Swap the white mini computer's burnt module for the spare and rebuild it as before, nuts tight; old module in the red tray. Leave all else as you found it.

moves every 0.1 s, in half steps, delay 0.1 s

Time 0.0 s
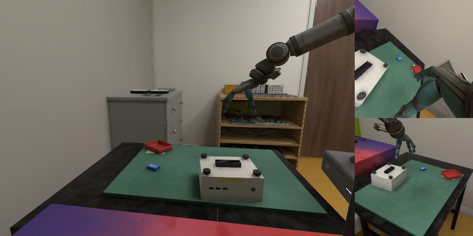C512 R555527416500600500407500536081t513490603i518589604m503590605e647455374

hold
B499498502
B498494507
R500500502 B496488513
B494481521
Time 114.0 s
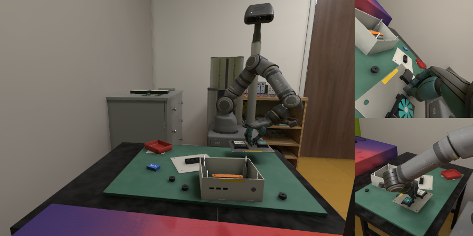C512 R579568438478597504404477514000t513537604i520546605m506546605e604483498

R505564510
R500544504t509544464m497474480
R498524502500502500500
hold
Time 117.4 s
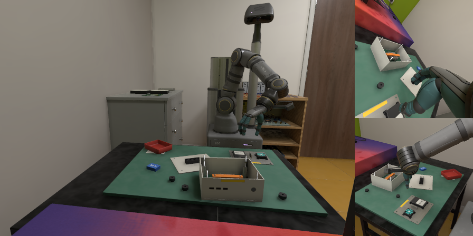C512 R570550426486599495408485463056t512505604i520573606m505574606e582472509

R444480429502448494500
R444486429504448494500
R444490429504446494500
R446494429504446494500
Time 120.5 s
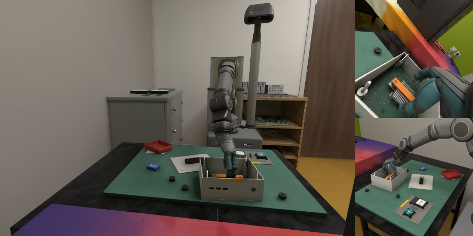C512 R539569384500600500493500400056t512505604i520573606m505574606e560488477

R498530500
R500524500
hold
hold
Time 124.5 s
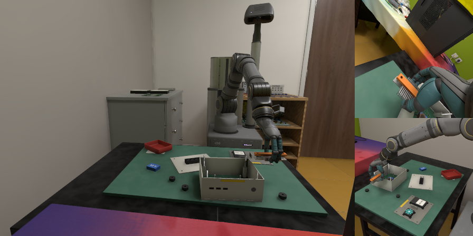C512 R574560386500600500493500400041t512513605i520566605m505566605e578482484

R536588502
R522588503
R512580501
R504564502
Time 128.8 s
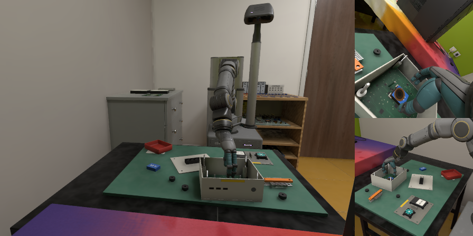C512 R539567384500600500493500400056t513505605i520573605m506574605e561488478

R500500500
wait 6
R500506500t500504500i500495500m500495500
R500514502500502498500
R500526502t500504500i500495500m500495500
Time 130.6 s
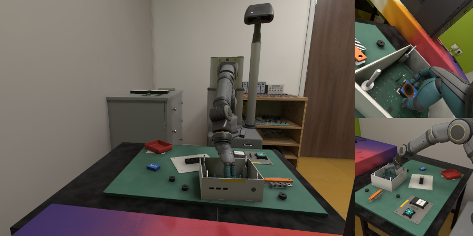C512 R539577384500600500491500400038t513515604i520565605m506565605e559491475

hold
hold
R500500500t500503500i500497500m500498500
R500502500t500509500i500491500m500492500
Rt500504500i500498500m500498500
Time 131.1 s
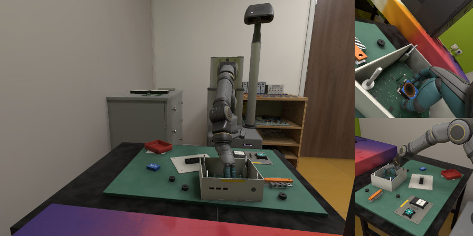C512 R539577384500600500491500400036t512515604i520563605m506564605e559491475

Rt501517496i499492498m499492498
Rt500502500i500499500m500497500
Rt500499500m500500501
Rt501514496i499492498m500493498
Rt503531488i498484495m499486494
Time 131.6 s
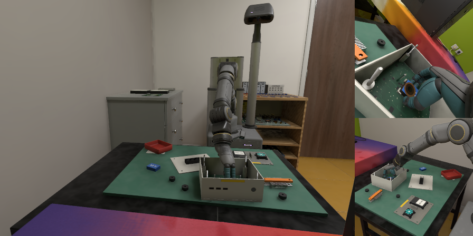C512 R539577384500600500491500400027t513521604i520560605m505560605e559491475

Rt505538482i498480493m499481492
hold
R498498500500500498500t505537482i498479494m499481493
R498498500506500492500
R496496498513500483500i497479493
R494494496520500473500t504534484i498481494m500483493
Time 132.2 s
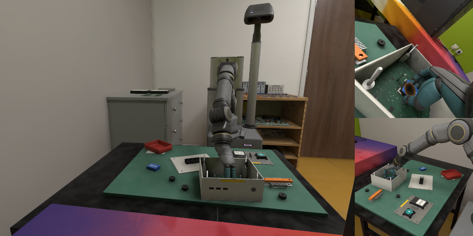C512 R539577384502600501491501400025t512522604i520559605m504559605e558492474

R492492494526500466500t504531487i498483495m500485494
R490490495528500462500t504529488i499484495m500486495
R490488495526500464500t503528490i498486496m500487496
R492490494522500469500t503526490m500488496
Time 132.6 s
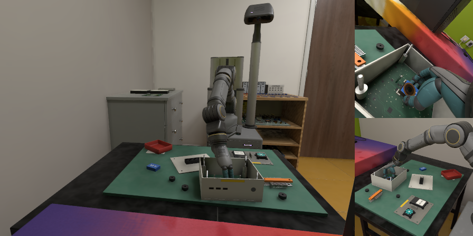C512 R538577384519597514493516401025t513521604i520559605m505559605e554499470

R494492496517500477500t502525491i498487496
R498492498i499487496m500489496
R498488500t502524492
R500482500
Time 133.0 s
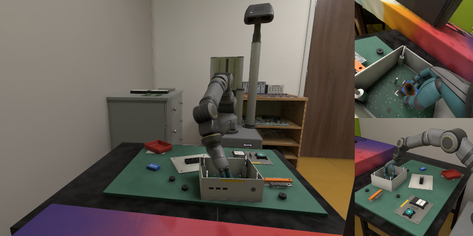C512 R538575383530593523495525403026t513521604i520559605m506559605e551504468

R498478500500500498500
R500482500
Rt503527490m499488495
Rt504529489i498486496m499487495
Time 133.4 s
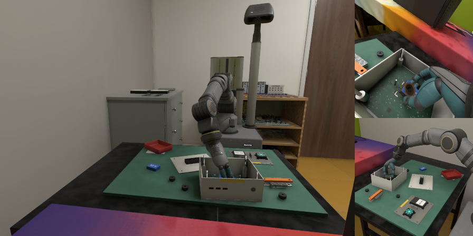C512 R538572383531592523495525403026t512521604i520559605m506559605e551503468

Rt504530488
Rt504531488i498485496m499486495
hold
R498496500
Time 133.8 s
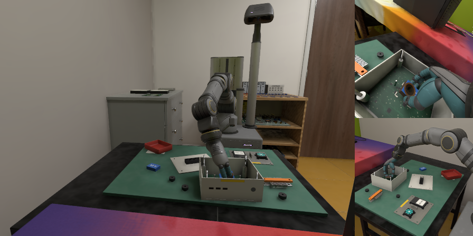C512 R538572383531592523496525403026t512521604i519559605m506559605e551503468

R498482500t504529488
R498464500t503527490i499485496m499487495
R500428500
R500396502t503525490i499487496m499488495
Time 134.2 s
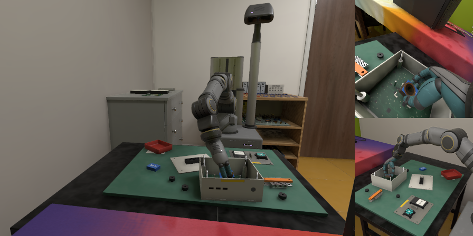C512 R538569383531592523496525403026t513521604i520559605m505559605e552502469

R498372504500504502500t503525491
R491368513500508502500t502524492m500489496
R474390534498522504500t503526491m500488496
R457420559496534506500t503527489i498486496
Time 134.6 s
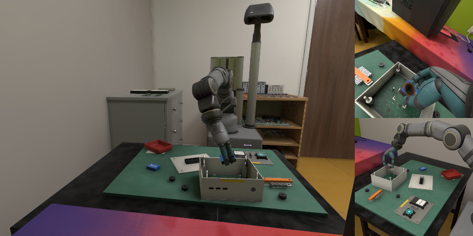C512 R537551384531593522493525403026t513521604i520559605m505559605e553497472

R441454582494544508500
R433478594495548510500
R430492598495550510500t503530488i499484495m499486494
R430498600495552512500t503531487m499485494
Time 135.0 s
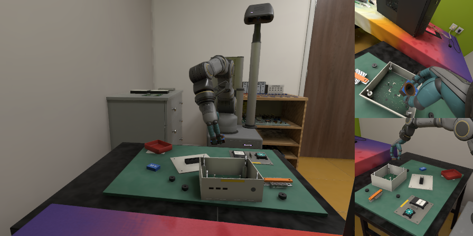C512 R529544395531594512471522407026t513521604i520559605m506560605e557483485

R430498598497552512500i498484495
R430500598497552512500t504530488
R430500598499552512500t504529489i498485496m499486495
R430500598499552512500
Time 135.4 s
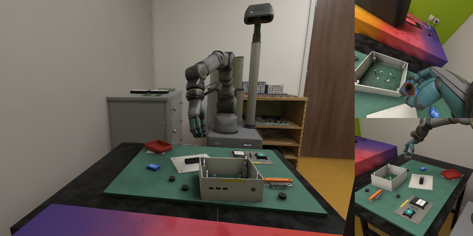C512 R518544410527596502445517418025t512521604i520559605m505559605e561476496

R432498598501552512500t503527489i499486496m499487495
R432500596501552512500
R430500596503552512500t503526490m500488495
R429504594503552514500
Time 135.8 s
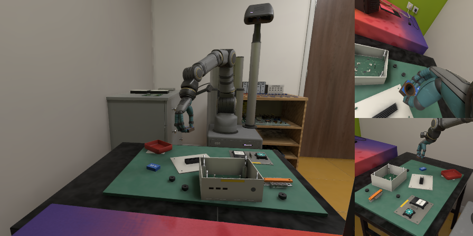C512 R507544425520598495424512436026t513521604i520559605m505559605e564473505

R430506596505552514500
R431510594505552514500
R431514594507552512500
R431520592507552512500
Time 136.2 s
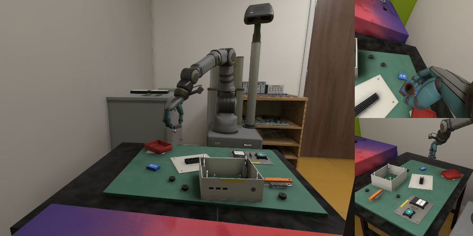C512 R496545439512599492409507460026t513521604i521559605m506560605e565471510

R433530590507552512500
R435540588509552510500
R439552582509552510500
R442564576509552510500
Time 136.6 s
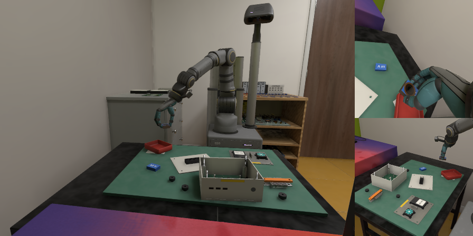C512 R485550453504600493401503486026t513521604i521559605m506560605e564472508

R452580563509550510500e489522424
R463592550509546510500e489530409
R476586531508534506500
R485570517
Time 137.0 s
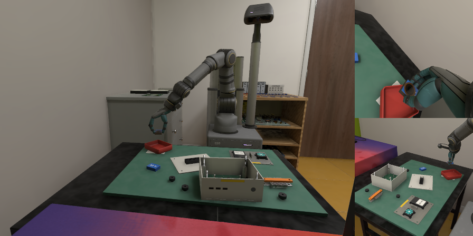C512 R478562463499600497401499512026t513521604i521559605m506560605e562475497

R492544508502510502500
hold
hold
R500502500
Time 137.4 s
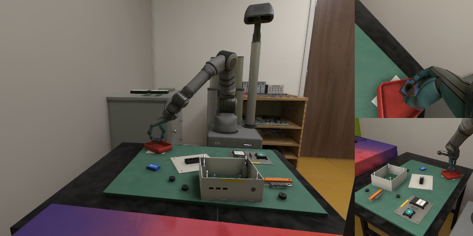C512 R477569465497600499402498519026t513521604i521559605m506560605e561478492

hold
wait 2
R500504500
R500510500
R500522500
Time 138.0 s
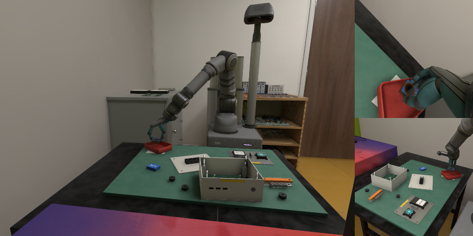C512 R477569465497600499402498519026t513521604i521559605m506560605e561478491

R500530500
R500536498
R500536500
R500532500
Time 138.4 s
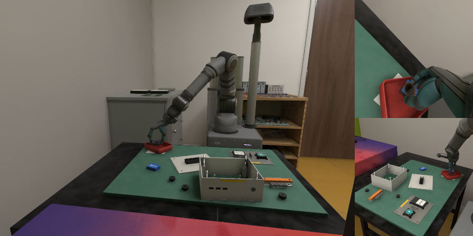C512 R477574465497600499402498519026t513521604i521559605m506560605e561480488

R500524500
R500516500
hold
hold
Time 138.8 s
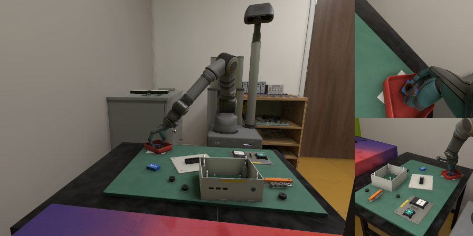C512 R477578465497600499402498519026t513521604i521559605m506560605e560482486

hold
hold
R500500498t502514496i499493498m499493498
Rt500499500i500499500m500499500
Ri500501500m500501500
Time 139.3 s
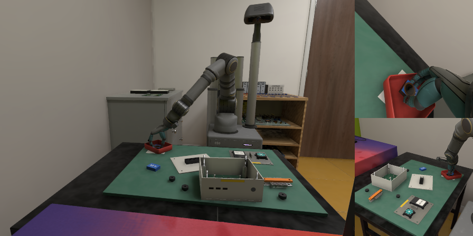C512 R477578465497600499402498519027t513520604i520559605m506560605e560482485

Rt500499500i500502500m500502500
Rt500499500i500502500m500502500
Rt500498500i500503500m500503500
Rt500492500i500506500m500507500
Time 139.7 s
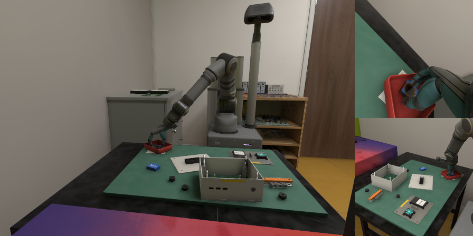C512 R477578464497600499402498519031t513518604i521562605m506562605e560482485

Rt500494500i500504500m500505500
Rm500502500
hold
R498498500
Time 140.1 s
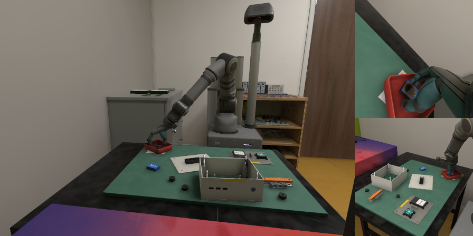C512 R477578464497600499402498519042t513512604i521566605m506567605e560482485

R498486500i499500500
R500468500
R500436500500496500500
R500412496500490500500
R499408480500476500500
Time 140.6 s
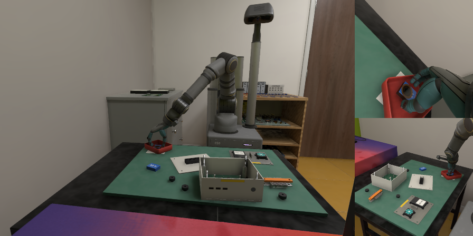C512 R477573464497600499402498518042t513512604i520566605m506567605e561478491

R500422462500464500500
R501448442500452498500
R500470426500448498500
R499486418500446498500
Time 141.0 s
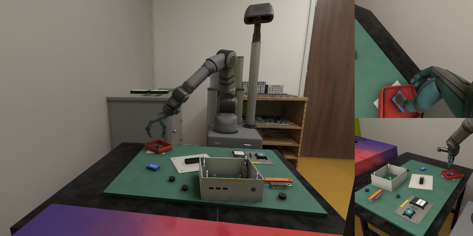C512 R477561459498600498400498499042t513512604i520566605m506567605e561475498

R499494414500446500500
R501498414500446500500
R501500414500446500500
R501500414500446500500
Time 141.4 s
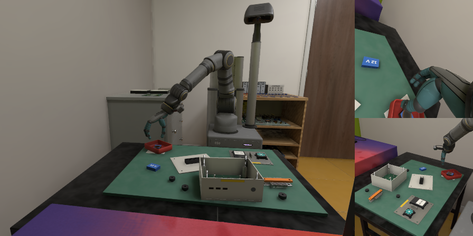C512 R477560446499600499404498471042t513512604i520566605m506567605e557476497

R501500414500446500500
R501502414500446500500
R501506414500446498500
R499514416500444498500
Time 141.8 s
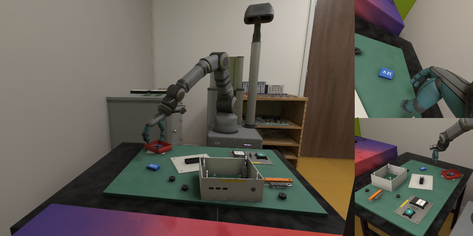C512 R477560433499600499416499446042t513512604i520566605m506567605e550479496

R499522418500444498500
R500536426500444500500
R500548438500448500500
R501554456500458500500
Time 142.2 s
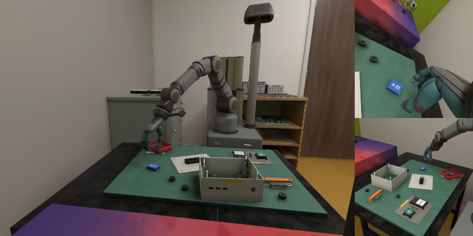C512 R477564420500600500435500424042t513512604i520566605m506567605e539486494

R500552474498472500500
R501538486
hold
R500508498500498500500
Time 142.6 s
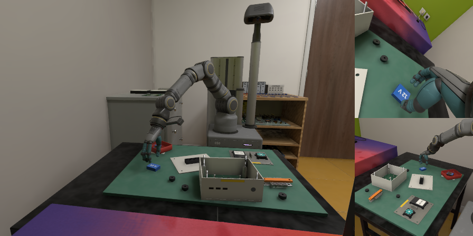C512 R477572416500600499448500415042t513512604i520566605m506567605e533490494

hold
hold
hold
hold
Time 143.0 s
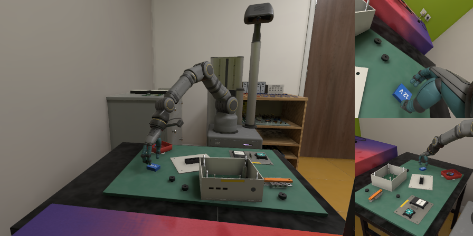C512 R477572416500600500448500414042t513512604i520566605m506567605e533490494

hold
hold
hold
hold
R502500500
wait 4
R500506498
R502514498
R502526498
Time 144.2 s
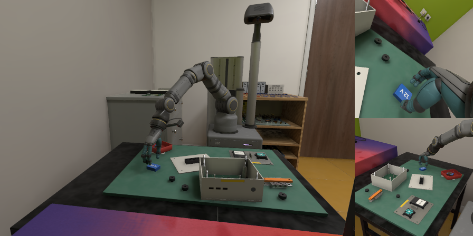C512 R477573416500600500448500414042t513512604i520566605m506567605e533491493

R502532500
R500532500
R500528500
R500518500
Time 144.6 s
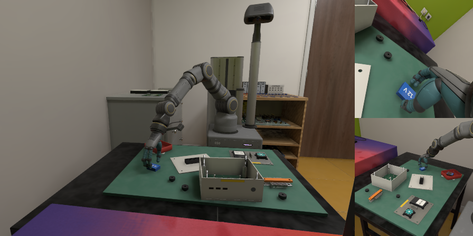C512 R478577416500600500448500414042t513512604i520566605m506567605e532492493

hold
hold
hold
hold
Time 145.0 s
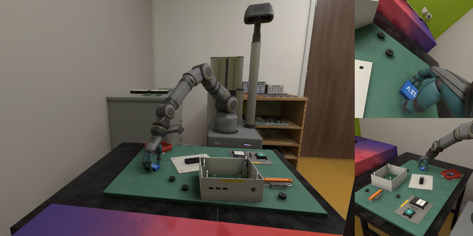C512 R478579416500600500448500414042t513512604i520566605m506567605e532493492

R500502500t500505500i500495500m500495500
hold
Rt500505500i500495500m500495500
Rt500504500i500495500m500495500
Rt500504500m500495500
